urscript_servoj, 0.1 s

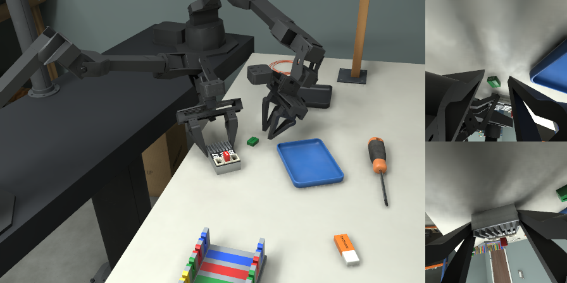R joints 67 59 50 -38 89 119, 377 -36 16, 47 -46 -75, 70 71 1, 54. L joints 36 57 45 28 85 -106, 453 65 27, -36 -31 -88, 68 -74 -1, 36. Camera 793 -754 581, -43 72 -55, 88 48 -6
servoj([1.1752, 1.0239, 0.8731, -0.6607, 1.5565, 2.0735]) # right
rq_move(45) # right
servoj([0.6312, 1.0030, 0.7867, 0.4855, 1.4831, -1.8414]) # left
rq_move(116) # left

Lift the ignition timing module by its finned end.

rq_move(63) # right
servoj([0.6312, 0.9163, 0.9230, 0.5069, 1.3769, -1.7619]) # left
